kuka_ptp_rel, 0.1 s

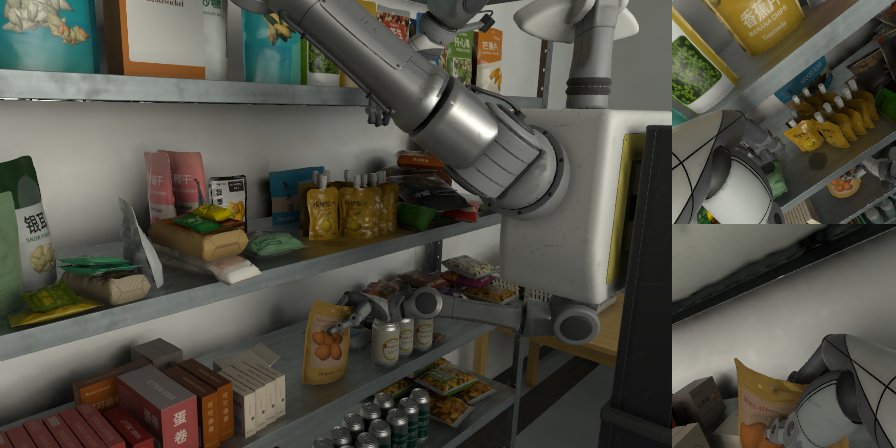R joints 7 12 -30 95 -145 18 -143, 547 87 840, 24 85 -48, 95 -11 28, 0, tips 16 37 135, 25 53 135, 6 53 137, -11 52 132. L joints 125 70 -59 134 -70 98 -85, 316 120 1317, 0 0 -100, -100 0 0, 104, tips 9 10 133, 25 -112 135, 6 -113 135, -11 -113 131. Torso joints 761. Camera -288 898 1334, 69 -69 -21, -70 -71 1

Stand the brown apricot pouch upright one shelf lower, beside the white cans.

R: GRIP(9.9)
R: SET_thumb({thumb_x -1.5, thumb_y -13.1, thumb_z 2.0})
R: SET_index({index_x 1.1, index_y 14.1, index_z 1.5})
R: SET_middle({middle_x 0.5, middle_y 12.8, middle_z 1.5})
R: SET_ring({ring_x 0.0, ring_y 11.3, ring_z 0.6})
